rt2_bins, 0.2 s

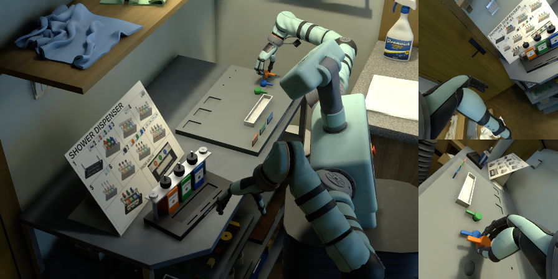R 316 -642 68, 0 -1 -100, 73 68 -1, 18, tips 13 25 104, 21 55 105, 4 56 105. L 301 382 315, 0 0 -100, -100 0 0, 81, tips 13 10 103, 18 -89 104, 3 -90 105. Base. Camera 204 1410 1329, 13 -78 -61, -99 -15 -2

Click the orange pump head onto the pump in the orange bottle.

0 139 163 136 129 127 125 245 128 128 128 128 128 128 128 128 128 128 128 128 128 128 128 0 128 128 128 128 128 128 128 128 128 128 128 128
